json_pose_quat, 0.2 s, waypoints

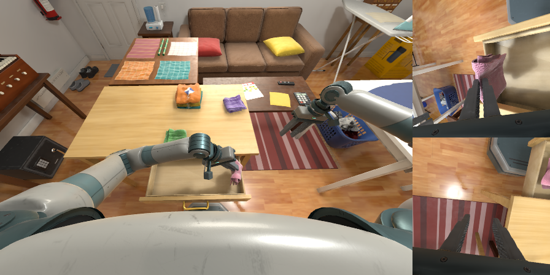R 517 -416 863, -1 18 -98, -1 98 18, 51. L 348 -133 832, 0 -59 -81, 0 81 -59, 8. Base. Head 0 57. Camera 124 -2 1444, 54 0 -84, 0 -100 0
{"right": {"position": [0.517, -0.416, 0.863], "rotation": [0.004, 0.003, -0.996, -0.089], "gripper": 0.051}, "left": {"position": [0.348, -0.133, 0.832], "rotation": [0.001, -0.003, -0.950, 0.312], "gripper": 0.008}, "base": [0.000, 0.000, 0.000], "head": [0.001, 1.001]}

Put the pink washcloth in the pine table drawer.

{"left": {"position": [0.348, -0.130, 0.811], "rotation": [0.001, -0.002, -0.947, 0.321], "gripper": 0.005}, "head": [0.001, 0.998]}
